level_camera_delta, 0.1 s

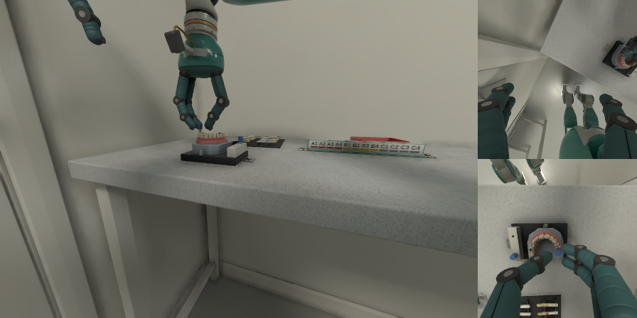R -76 5 338, -5 100 -1, -96 -4 29, 13, tips 0 -16 145, 12 15 147, -12 14 146. L -267 -113 239, 0 100 0, 99 0 10, 126, tips 0 75 145, 12 -74 147, -12 -74 147. Base. Camera 80, 0 24 97, 100 0 0

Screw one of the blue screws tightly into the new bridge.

R497501500501442499501t500500500i500500500m500500500 L500501500 B500500500
